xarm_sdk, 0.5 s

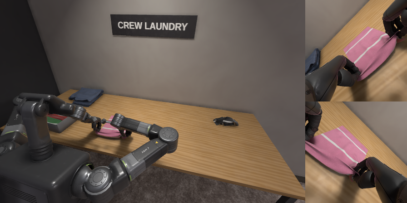R 490 -94 39, -6 -1 -100, 99 12 -6, 0, tips 14 50 120, 25 53 124, 3 56 125, -13 50 121, -28 52 109. L 475 104 50, -6 1 -100, -99 11 6, 0, tips 15 -51 120, 22 -54 126, 4 -52 125, -13 -47 122, -27 -49 110. Base. Camera -155 -466 733, 84 22 -50, 27 -96 2
right.set_servo_cartesian([489.9, -94.0, 38.5, -176.5, -0.1, 97.2])
right.set_gripper_position(0)
right.move_thumb(14.0, 49.6, 120.4)
right.move_index(25.2, 53.4, 124.4)
right.move_middle(3.2, 55.5, 124.9)
right.move_ring(-12.7, 50.1, 121.4)
right.move_little(-27.9, 52.0, 109.1)
left.set_servo_cartesian([474.6, 103.8, 50.1, 176.4, 0.1, -96.2])
left.set_gripper_position(0)
left.move_thumb(15.2, -50.6, 120.2)
left.move_index(21.9, -54.0, 125.8)
left.move_middle(3.8, -52.4, 124.9)
left.move_ring(-12.7, -47.0, 121.8)
left.move_little(-27.2, -49.0, 109.6)
base.move(0.0, 0.0, 0.0)

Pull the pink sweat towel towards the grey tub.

right.set_servo_cartesian([505.2, -93.9, 53.6, -170.6, 0.0, 96.9])
right.move_thumb(19.3, 71.6, 107.5)
right.move_index(20.1, 38.4, 116.7)
right.move_middle(4.3, 47.4, 120.5)
right.move_ring(-12.7, 50.0, 121.4)
right.move_little(-27.8, 51.9, 109.1)
left.set_servo_cartesian([503.3, 104.8, 71.4, 170.5, -0.1, -96.2])
left.move_thumb(18.8, -71.8, 107.7)
left.move_index(19.4, -34.2, 116.4)
left.move_middle(5.0, -43.9, 120.4)
left.move_ring(-12.7, -46.9, 121.8)
left.move_little(-27.5, -49.5, 109.6)
base.move(0.0, -0.1, 0.0)
